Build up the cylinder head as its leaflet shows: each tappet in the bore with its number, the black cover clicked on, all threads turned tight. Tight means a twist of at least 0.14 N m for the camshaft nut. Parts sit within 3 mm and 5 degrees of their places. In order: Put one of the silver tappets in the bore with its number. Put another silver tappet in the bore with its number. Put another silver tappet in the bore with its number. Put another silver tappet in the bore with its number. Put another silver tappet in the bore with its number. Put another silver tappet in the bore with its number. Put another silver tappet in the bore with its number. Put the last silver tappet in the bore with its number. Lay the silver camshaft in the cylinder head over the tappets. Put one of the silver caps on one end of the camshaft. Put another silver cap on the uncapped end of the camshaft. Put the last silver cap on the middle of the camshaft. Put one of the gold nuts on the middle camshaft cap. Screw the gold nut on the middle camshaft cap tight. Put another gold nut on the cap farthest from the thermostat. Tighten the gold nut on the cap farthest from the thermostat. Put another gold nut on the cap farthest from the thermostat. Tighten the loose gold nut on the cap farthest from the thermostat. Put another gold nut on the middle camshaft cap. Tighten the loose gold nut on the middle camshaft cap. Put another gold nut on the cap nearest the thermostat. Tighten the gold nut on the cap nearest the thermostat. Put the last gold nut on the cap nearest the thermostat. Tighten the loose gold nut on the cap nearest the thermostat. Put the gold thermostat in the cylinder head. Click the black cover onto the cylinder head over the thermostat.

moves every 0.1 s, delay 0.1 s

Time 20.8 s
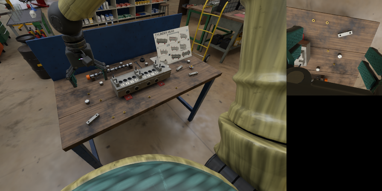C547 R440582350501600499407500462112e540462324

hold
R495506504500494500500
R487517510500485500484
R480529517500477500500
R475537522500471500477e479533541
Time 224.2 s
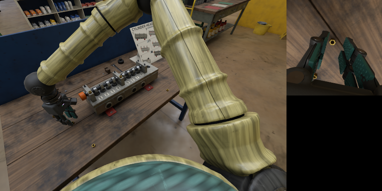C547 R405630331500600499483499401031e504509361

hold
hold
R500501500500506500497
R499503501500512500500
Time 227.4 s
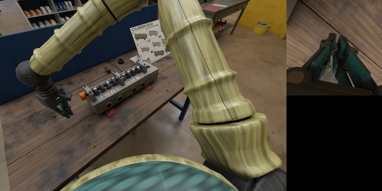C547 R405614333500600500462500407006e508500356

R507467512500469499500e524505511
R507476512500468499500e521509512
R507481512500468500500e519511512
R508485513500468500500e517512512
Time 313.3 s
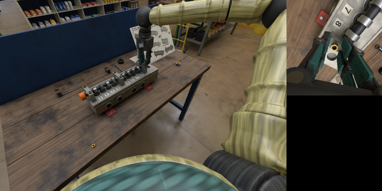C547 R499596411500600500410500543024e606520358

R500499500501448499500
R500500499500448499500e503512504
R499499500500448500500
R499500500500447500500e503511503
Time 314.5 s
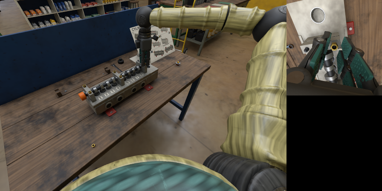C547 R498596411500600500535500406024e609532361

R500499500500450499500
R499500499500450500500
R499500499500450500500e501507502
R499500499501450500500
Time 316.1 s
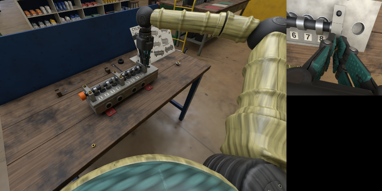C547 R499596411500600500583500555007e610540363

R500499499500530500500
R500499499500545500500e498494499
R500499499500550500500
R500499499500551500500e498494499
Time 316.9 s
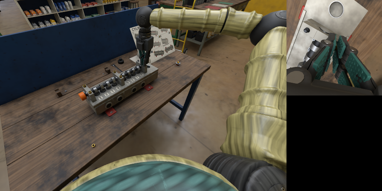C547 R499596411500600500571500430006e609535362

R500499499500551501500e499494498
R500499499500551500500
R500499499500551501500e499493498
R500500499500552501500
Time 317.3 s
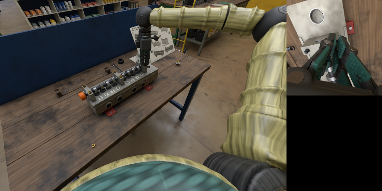C547 R499596411500600500512500401006e608532361

R500500499499552501500e499493498
R500499499499551501500
R500499499500551500500e498491497
R500499499500551500500
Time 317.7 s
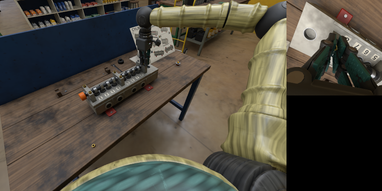C547 R499596411500600500439500421006e608528360

R500499499500552501500e498492497
R500499499500551501500
R500499499499551501500e498491497
R500499499500552501500
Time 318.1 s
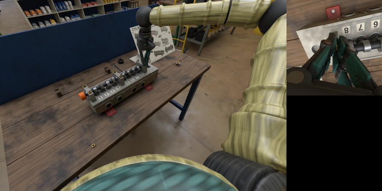C547 R499596411500600500400500496006e607523359

R499499499500551500500e497490497
R500499499499551500500
R500499499500551501500e497489496
R500499499500551501500
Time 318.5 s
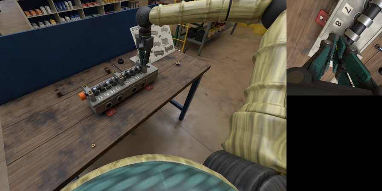C547 R499596411500600500426500567006e605518357

R500499500500551501500e495488496
R499499500500549501500
R500499500500537501500e496491497
R500499500500524501518
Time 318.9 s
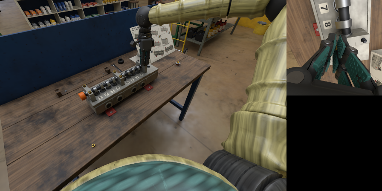C547 R499596411500600500480500598006e603513356

R500499500500512501500
hold
R499500499500500500500
R499500499500496500500
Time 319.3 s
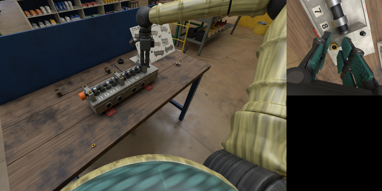C547 R499596411500600500496500600024e603512355

R499500499500478500500e503508503
R500499500500458499500
R500500500500449499500e506515505
R500500500500448500500
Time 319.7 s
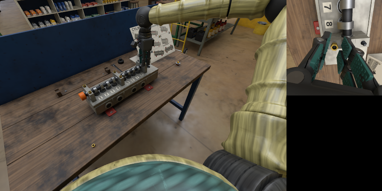C547 R498596411500600500455500589024e603514356

R500500500500448500500e506514504
R499499499501448500500
R499500499500448499500e505513504
R499500500500447499500
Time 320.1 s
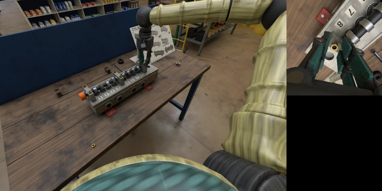C547 R499596411499600500405499531024e606520358

R500500500500447499500e503512504
R500500499500447500500
R499500499500448500500e503511503
R499500500501448500500
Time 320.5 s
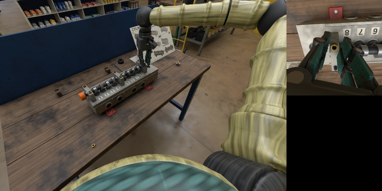C547 R499596411500600499417499444024e607526360

R500500500501448499500e502510503
R500499499500448499500
R499500499500448499500e501509503
R499500500500448500500
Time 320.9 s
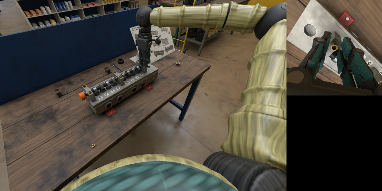C547 R499596411500600500472500404024e608529361

R499500500500449500500e501509503
R500499500500450500500
R500500499500450499500e502508502
R500500499501450499500
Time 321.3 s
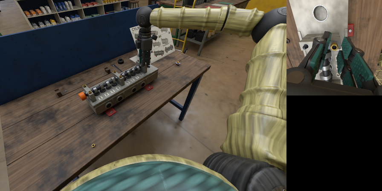C547 R499596411500600499547499412024e609533362

R499500500501450500500e502509502
R499499500500450500500
R500500500500450499500
R499500499500450499500e501507502
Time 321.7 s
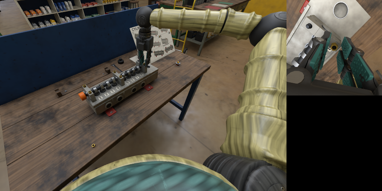C547 R499596411500600500595500468024e609536363

R499500499500450500500
R500500500500450500500e502508501
R500499500500455500500
R499500499500473500500
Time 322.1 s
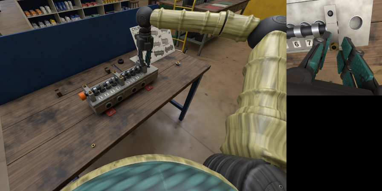C547 R499596411500600500587500549024e609539363

hold
hold
hold
R500500500500500500476
hold
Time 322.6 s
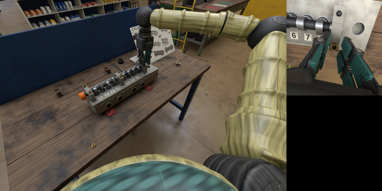C547 R498596411500600500583500555024e610539363

hold
hold
R500499500500505500500
R500499500500524500500e500499500
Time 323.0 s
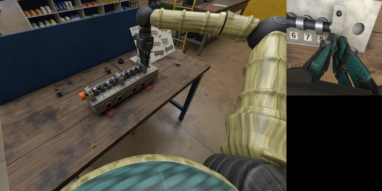C547 R499596411500600500583500555006e610539363

R500499500500542500500
R500499500500550500500e498494499
R500499500500551500500
R500499500500551500500e498493499
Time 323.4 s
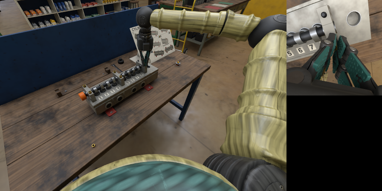C547 R499596411500600500600500495006e609537363

R500499500500551500500
R500499500500551500500e499492498
R500499500500550500500e499495499
R500499500500551500500
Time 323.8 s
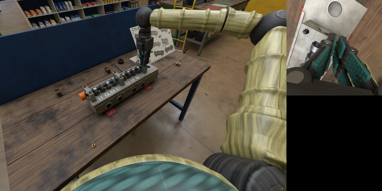C547 R499596411500600500569500427006e609534362

R500499499500551501500e498492498
R500499499500551501500
R500499500500551501500e498493498
R500499500500551500500
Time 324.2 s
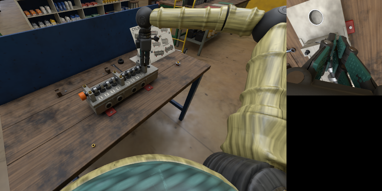C547 R499596411500600500508500400006e608531361

R500499500500551501500e499493498
R500499500500551501500
R500499500500551501500e499492497
R500499500500551501500
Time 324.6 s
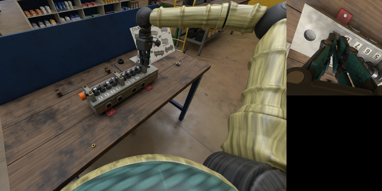C547 R499597411500600500435500424006e608528360

R500499500500551501500e498491497
R500499500500551501500
R500499500500551501500e498491497
R500499500500551501500
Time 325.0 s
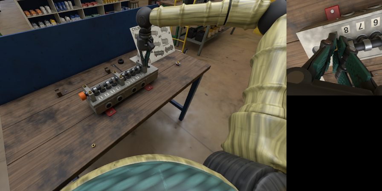C547 R499596411500600500400500500006e607523359

R500499500500551501500e497491497
R500499500500550500500
R500499500500551501500e496488496
R500499500500551501500
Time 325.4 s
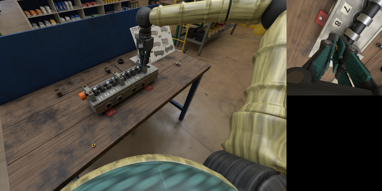C547 R499596411500600500422500562006e605519358

R500499500500551501500e496489496
R500499500500542501500
R500499500500528501518
R500499500500515500500
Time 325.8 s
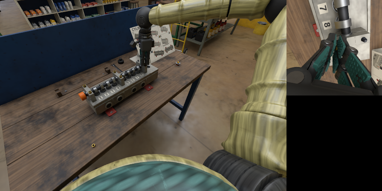C547 R499596411500600501483499598006e603514356

hold
hold
R499500499500499501500
R499500499500484500500e504507502
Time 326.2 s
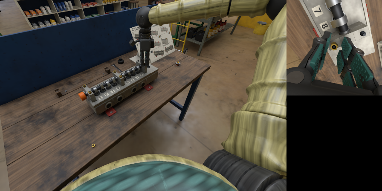C547 R499596411500600500496500600024e603512355

R500500499500463499500
R500500500500451500500e506515505
R499499500500448500500
R500500500500448499500e504514505
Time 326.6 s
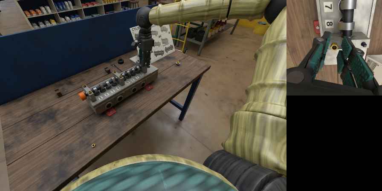C547 R499596411500600500451500587024e605516357

R499500499500447499500
R499500499500447500500e505513504
R499499500500448500500
R500500500500448500500e503512504
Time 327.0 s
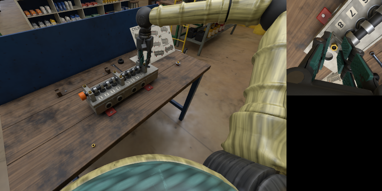C547 R499596411499600500401499517024e607523359

R499500499501447499500
R500500499501448499500e503511503
R500499499500448500500
R500500500500448500500e502511503
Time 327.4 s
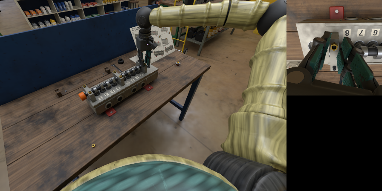C547 R499596411500600500414500449024e607526360

R499500500500447499500
R499500500500448499500e501509503
R499499500500448500500
R500500499500448500500e502510503
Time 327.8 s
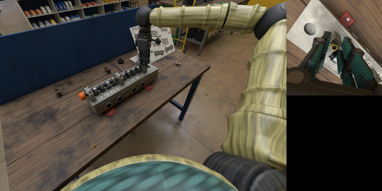C547 R499596411500600499476499403024e608530361

R500499499501448500500
R500501499501448499500e501508502
R499500500500449499500
R499500500500450500500e501508502
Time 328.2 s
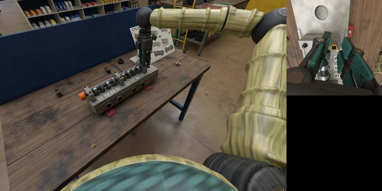C547 R499596411500600500552500414024e609534362

R499499500500451500500
R501500499500450499500e501508502
R500499499501449499500
R499500500500450500500e502509502
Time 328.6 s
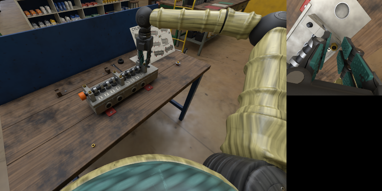C547 R499596411501600500596499474024e609537363

R499499500500450500500
R499500500500452500500
R499500499500469500500e500504501
hold
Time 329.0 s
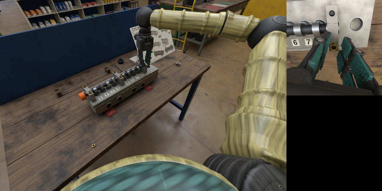C547 R499596411500600500589500547024e609539363

hold
hold
R500500499500500500476
hold
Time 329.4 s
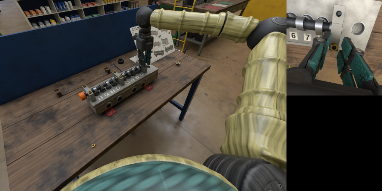C547 R499596411500600500583500555024e610540364

hold
hold
hold
hold
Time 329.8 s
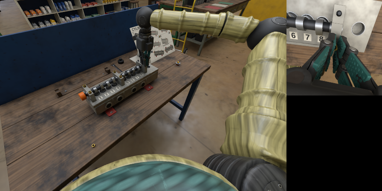C547 R499596411500600500583500555007e610540363

R500499500500510500500
R500499500500530500500e500496499
R500499500500545500500
R500499500500550500500e499494499
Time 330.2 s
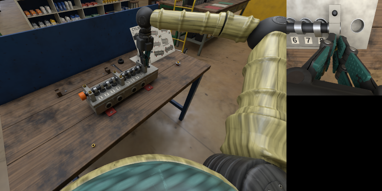C547 R499596411500600500593500537006e610539363

R500499500500551500500
R500499500500551500500e498494499
R500499500500552500500
R500499500500551500500e500494498
